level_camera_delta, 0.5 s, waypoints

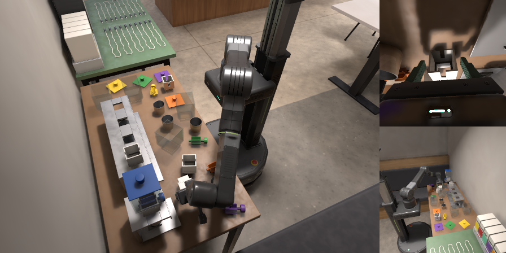R -18 877 417, -19 87 46, -92 0 -38, 82. Base. Camera 912, -1 76 65, 100 1 0

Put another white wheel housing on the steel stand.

R498508504500500500465 B500500500
